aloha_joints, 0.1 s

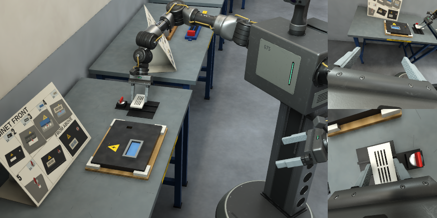R joints 105 72 -122 98 -46 10 -107, 519 -473 57, 31 31 -90, 70 -72 0, 57. L joints 50 79 -18 112 -64 26 -102, 500 386 318, 50 -70 -51, -82 -57 -2, 110. Torso joints 734. Base. Camera 1262 941 1050, -44 -71 -55, -85 53 -1
[0.867, 1.379, -0.320, 1.956, -1.117, 0.451, -1.776, 1.00, 1.825, 1.260, -2.133, 1.717, -0.808, 0.170, -1.859, 0.52, 0.734, 0.000, 0.000, 0.000]

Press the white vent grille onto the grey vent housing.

[0.869, 1.378, -0.321, 1.953, -1.119, 0.451, -1.779, 1.00, 1.890, 1.229, -2.090, 1.744, -0.898, 0.181, -1.794, 0.40, 0.734, 0.000, 0.000, 0.000]
